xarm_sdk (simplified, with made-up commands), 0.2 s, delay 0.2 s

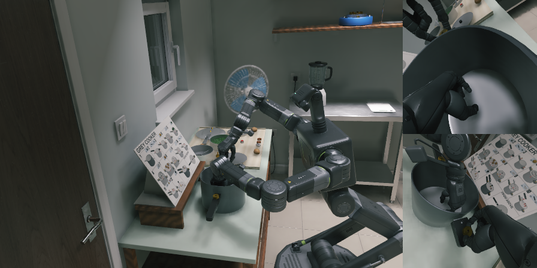R 499 -74 135, -1 0 -100, 89 46 -1, 7, tips 14 31 123, 20 64 125, 7 43 68, -10 40 60, -21 40 55. L 540 53 22, 0 15 -99, -6 99 15, 19, tips 15 -23 125, 15 -71 125, 6 -43 75, -10 -40 66, -22 -39 60. Base. Camera 604 1409 911, 1 -93 -38, -100 2 -7
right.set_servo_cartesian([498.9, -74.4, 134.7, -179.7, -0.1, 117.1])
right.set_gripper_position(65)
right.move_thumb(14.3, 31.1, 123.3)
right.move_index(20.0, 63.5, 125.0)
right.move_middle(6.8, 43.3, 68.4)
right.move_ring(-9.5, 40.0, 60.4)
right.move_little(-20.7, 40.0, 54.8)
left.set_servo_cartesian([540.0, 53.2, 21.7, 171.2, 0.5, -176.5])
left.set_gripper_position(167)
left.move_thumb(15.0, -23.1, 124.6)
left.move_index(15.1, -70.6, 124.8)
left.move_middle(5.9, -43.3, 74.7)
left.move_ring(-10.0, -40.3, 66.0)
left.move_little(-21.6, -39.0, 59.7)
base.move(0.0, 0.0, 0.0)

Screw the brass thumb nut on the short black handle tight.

right.set_servo_cartesian([500.5, -73.1, 134.0, -179.8, 0.1, 65.8])
right.set_gripper_position(0)
right.move_thumb(19.1, 48.8, 117.3)
right.move_index(19.1, 44.6, 118.1)
right.move_middle(6.9, 43.3, 63.4)
right.move_ring(-9.5, 40.8, 57.5)
right.move_little(-21.1, 40.8, 51.5)
left.set_servo_cartesian([539.1, 59.7, 2.7, 168.9, 0.1, -176.4])
left.set_gripper_position(211)
left.move_thumb(15.2, -22.9, 124.8)
left.move_index(13.8, -81.2, 126.2)
left.move_middle(5.8, -43.3, 74.7)
left.move_ring(-10.3, -40.3, 66.7)
left.move_little(-21.3, -39.7, 59.3)
base.move(0.1, -0.2, 0.0)
